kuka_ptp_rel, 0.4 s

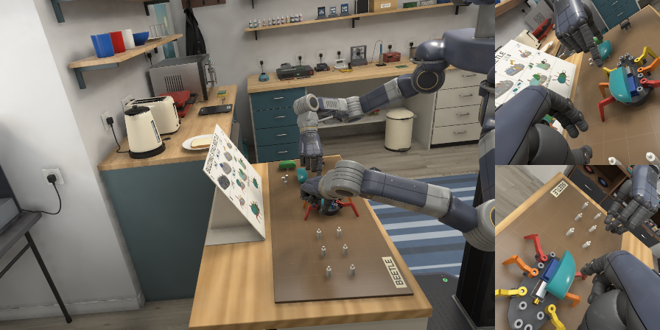R joints 27 65 -65 78 85 -82 -46, 506 -40 940, 1 -3 -100, 2 100 -3, 71, tips 15 -12 123, 15 105 124, 6 43 74, -10 40 65, -21 39 59. L joints 54 58 -66 81 95 -74 -56, 530 177 941, 9 -24 -97, -33 91 -26, 16, tips 15 -31 124, 23 -62 125, 6 -62 125, -10 -40 66, -21 -39 60. Torso joints 563. Base. Camera 643 1007 1480, 8 -90 -42, -99 -4 -12

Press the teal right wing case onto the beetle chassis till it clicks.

R: PTP_REL {A1 7.83, A2 0.54, A3 2.51, A4 -7.68, A5 3.14, A6 -6.21, A7 -14.33}
R: GRIP(71.0)
R: SET_little({little_x -0.4, little_y -0.2, little_z 1.1})
L: GRIP(16.6)
